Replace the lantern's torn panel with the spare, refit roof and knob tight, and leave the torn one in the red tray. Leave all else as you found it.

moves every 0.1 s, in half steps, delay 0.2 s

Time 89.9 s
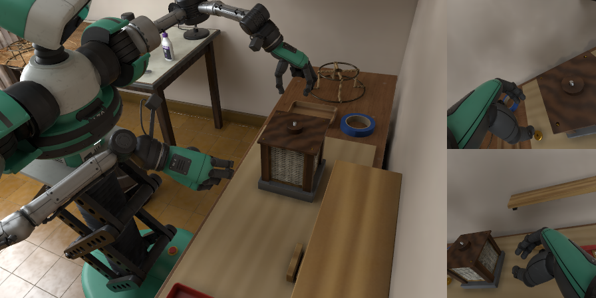C539 R487626391550564558576499435020t515530624i524564625m507564625r490540566l478539559e383605319 L538626465500600499403501522051t515487625i523420626m507420626r490460566l479460559e464584541

L508602545t500494499i500504500m500504499r500500499l500500499
L505612522t500501500i500501500m500501500r500500501l500500501e495516507
L503614508e506506498
L503606500
L500596497m500499500
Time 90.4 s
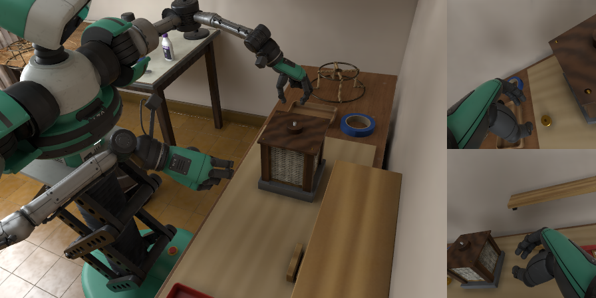C539 R487626391550564558576499435020t515530624i524564625m507564625r490540566l478539559e383605319 L540648481500600500402500518040t515480624i523425625m506425625r490460565l479461559e458591548

L500572497
L502550499
L502522499
L498508501
hold
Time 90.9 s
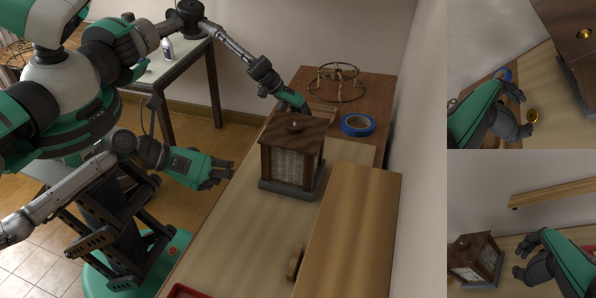C539 R487626390550564558576499435020t515530624i524564625m507564625r490540566l478539559e383605319 L540669480500600500402500518043t515482624i523424625m506424625r490460566l479461560e461593545

hold
hold
L502510499
L503522500
L501530502
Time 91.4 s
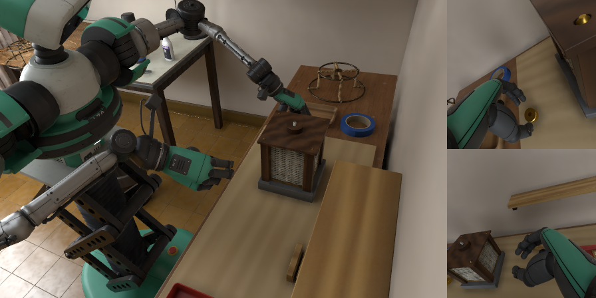C539 R487626391550564558576499435020t515530624i524564625m507564625r490540566l478539559e383605320 L540670481500600500402500518043t515482624i523424625m506424625r490460566l479461560e461593545

L500528500t500498500i500502500m500502500
L500526500t500496500i500508500m500508500
L500524500t500496500i500504500m500504500
L500516500t500496500i500504500m500505500
Lt500497500i500504500m500504500
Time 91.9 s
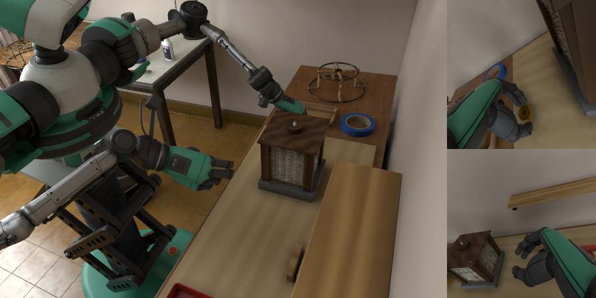C539 R487626390550564558576499435020t515530624i524564625m507564625r490540566l478539559e383605320 L540677481500600500402500518035t515479624i524429625m506429625r490460566l479461560e463594543

Lt500497500
Lt500496500
Lt500499500i500499500m500501500
Lt500493498i500502499m500504498r500500498l500500498
Lt501487496i499506498m500507497r500500497
Lt501485496i499507498m500508497r500500497l501500497
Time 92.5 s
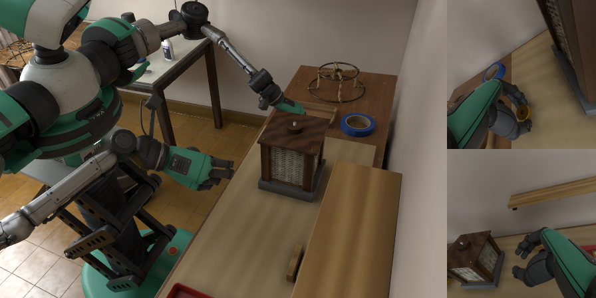C539 R487626390550564558576499435020t515530624i524564625m507564625r490540566l478539559e383605320 L540679481500600500402500518028t515475624i524433625m506432625r490460566l479461560e464594543

Li499507499m500509498r500500497
Lr500500497l501499497
Lr500500497
L500490500t501486496r500500497l500500498
L498476501r500500497l500500498
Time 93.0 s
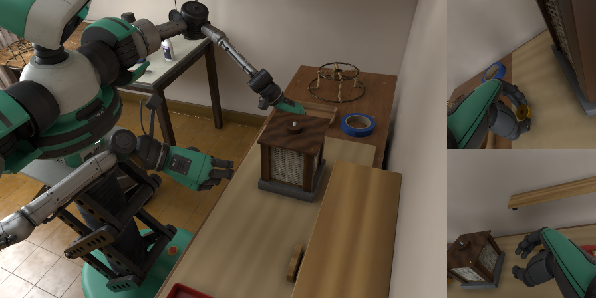C539 R487626390550564558576499435020t515530624i524564625m507564625r490540566l478539559e383605319 L540679481500600500402500518024t516473624i523435625m506433625r490460562l479461556e464594543

L498452501500494500500
L498428501500484500500t500487497i499505498m500507497r500499498l500499498
L498406501498472501500t500488497r500499498l500499498
L497394500498464501500
L497390500500460500500t500486497m499508497r500499499l500499499e505476496
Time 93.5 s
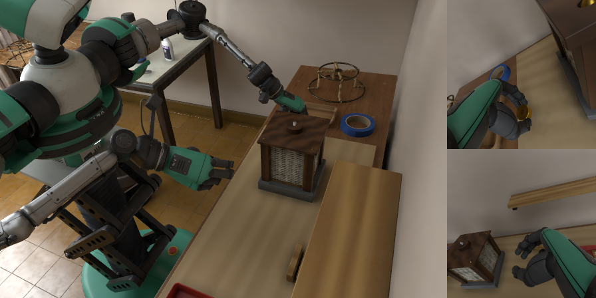C539 R487626391550564558576499435020t515530624i524564625m507564625r490540566l478539559e383605319 L540671481500600500401500513024t516473624i523435625m506433626r490460558l479460553e462593545

L497390500500460500500i500506499e510470490
L499392498500458500500t501485496r499498499e515470483
L496394495500458500500e520468474
L496402488501458502500t501487497e527462466
L496412475501460502500t500488497i499505498m500507497
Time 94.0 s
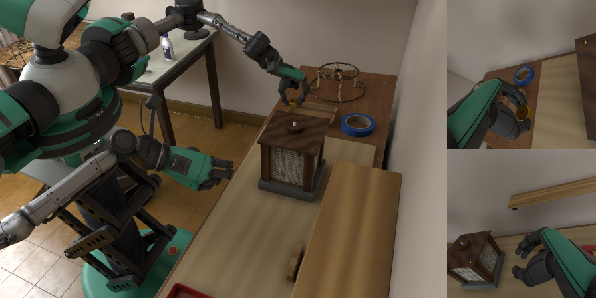C539 R487626390550564558576499435020t515530624i524564625m507564625r490540566l478539559e383604320 L540644481501600499402500480024t515473624i524435625m506433625r490458556l478458551e462588544

L495430465501460502500t500490498i499504499
L494446457500458500500m500506498
L492462451498458501500t500489497
L492472445498460501500
L492482438501460502500
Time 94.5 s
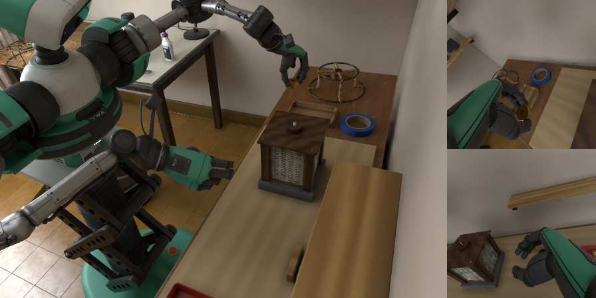C539 R487626390550564558576499435020t515530624i524564625m507564625r490540566l478539559e383605319 L539625475501600500415500447025t515474624i523435625m506434625r490457556l478458551e470579533

L491490431501460502500t500490498
L489498425501460502500e530474405
L489502422500458500500t501489498e519462398
L488500420500458500500t501487497i499506499m500508498e511460392
L488502420500460500500e505466387
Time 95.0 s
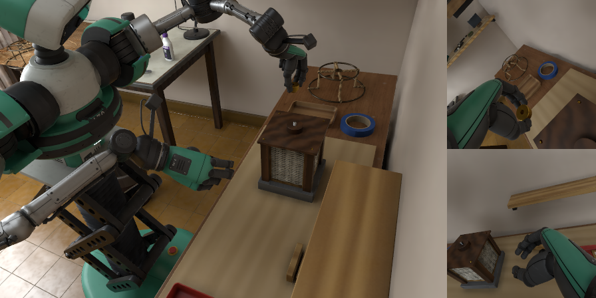C539 R487626390550564558576499435020t515530624i524564625m507564625r490540566l478539559e383605319 L537621459500600500439500421025t515474624i523435625m506433625r490457556l478458551e479573513

L488502420498460501500t500490498i500505499m500507498e500480388
L489504422498460501500t500492498i500504499m500506498e496492386
L490510436498468501500t500494499i500502499m500504498e495504410
L495516458500480500500t500496499r500500501l501500501e497512441
L496518482500490500500t500496499i500501500m500503499r500501502l501501502e499510473
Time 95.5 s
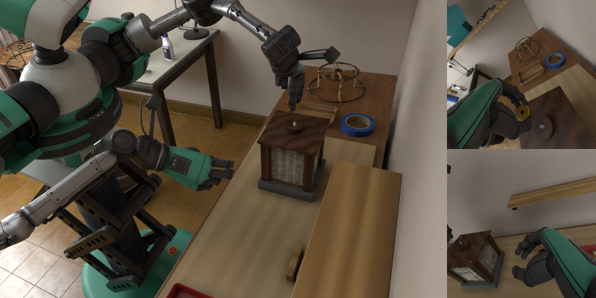C539 R487627390550564558576499435020t515530624i524564625m507564625r490540566l478539559e383605319 L534622439500600500471500404025t515474624i524435625m506433626r490457556l478458551e480566485

L499512496r500501503l501501503
Lt500492499i499502500m500504499l500501502
Lt500491498i499503499m500505498r500499500l500500499
Lr500499498
Lt500495499i500502499m500504499r500500499l500500499
